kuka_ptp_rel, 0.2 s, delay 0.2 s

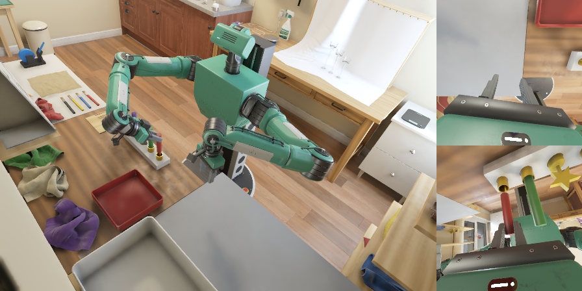R joints 104 8 -103 68 -25 103 -108, 520 46 958, -76 14 -64, -19 -98 1, 20. L joints 115 63 -95 112 107 -101 41, 503 333 972, 1 0 -100, -17 -99 0, 48. Torso joints 463. Base. Camera 1012 760 1727, -58 -46 -67, -71 69 14

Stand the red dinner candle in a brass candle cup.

R: PTP_REL {A1 -0.39, A2 0.08, A3 -0.06, A4 0.26, A5 -0.34, A6 -0.36, A7 -0.11}
R: GRIP(12.4)
